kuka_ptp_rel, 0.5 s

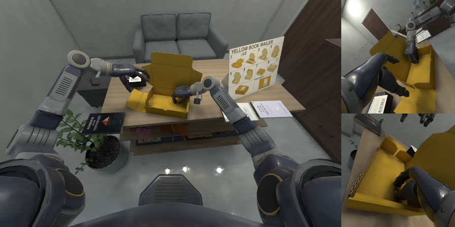R joints 29 52 -59 72 76 -65 -45, 570 -43 18, 7 18 -98, 37 91 19, 5, tips 15 40 123, 24 60 125, 7 60 125, -10 41 66, -21 40 59. L joints 51 69 -63 77 109 -71 -52, 557 163 170, 14 -37 -92, -33 86 -39, 96, tips 15 9 124, 23 -99 126, 6 -105 125, -10 -40 67, -21 -39 60. Torso joints 501. Base. Head 0 54. Camera 103 2 553, 58 0 -81, 0 -100 0

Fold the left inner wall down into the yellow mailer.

R: PTP_REL {A1 0.05, A2 0.07, A3 0.02, A4 0.12, A5 0.02, A6 -0.09, A7 0.10}
R: GRIP(45.3)
R: SET_thumb({thumb_x 1.8, thumb_y 0.0, thumb_z 0.0})
L: PTP_REL {A1 0.38, A2 -3.08, A3 3.53, A4 -9.96, A5 5.38, A6 -1.93, A7 -11.78}
L: GRIP(84.9)
L: SET_thumb({thumb_x 0.1, thumb_y -1.4, thumb_z -1.1})
L: SET_index({index_x 0.5, index_y 5.3, index_z -0.7})
L: SET_middle({middle_x -0.1, middle_y 6.3, middle_z -0.7})
SET_torso({t1 -0.9})
